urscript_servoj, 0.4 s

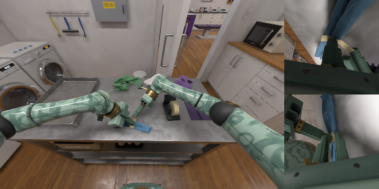R joints 72 15 -75 68 149 -98 10, 445 34 43, -55 62 -56, 63 -14 -77, 15. L joints 71 44 -81 119 97 -67 -11, 403 51 27, 1 -57 -82, 98 -14 11, 0. Torso joints 299. Base. Head 0 45. Camera 162 0 477, 71 0 -71, 0 -100 0
servoj([1.2588, 0.2702, -1.3029, 1.1898, 2.6030, -1.7027, 0.1721]) # right
rq_move(220) # right
servoj([1.2421, 0.7647, -1.4135, 2.0775, 1.6851, -1.1743, -0.1972]) # left
rq_move(255) # left
set_torso([0.299])
set_base([0.000, 0.000, 0.0000])
set_head([-0.0001, 0.7858])

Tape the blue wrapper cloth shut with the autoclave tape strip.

servoj([1.2730, 0.2745, -1.2986, 1.1705, 2.6274, -1.7309, 0.1744]) # right
rq_move(217) # right
servoj([1.2391, 0.7615, -1.4169, 2.0725, 1.6794, -1.1751, -0.1966]) # left
rq_move(254) # left
set_base([0.000, 0.000, 0.0002])
set_head([-0.0013, 0.7860])
